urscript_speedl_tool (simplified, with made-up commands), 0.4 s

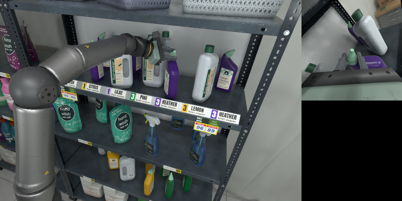R 106 268 788, 86 30 42, 19 58 -79, 30. Base. Camera 1240, 2 54 84, 100 -3 0

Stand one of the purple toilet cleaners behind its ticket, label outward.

speedl(in_tool([0.007, -0.039, 0.029, 0.43, -0.35, -0.17]), a=5)
rq_move(255)
set_base([0.000, 0.000, 0.000])
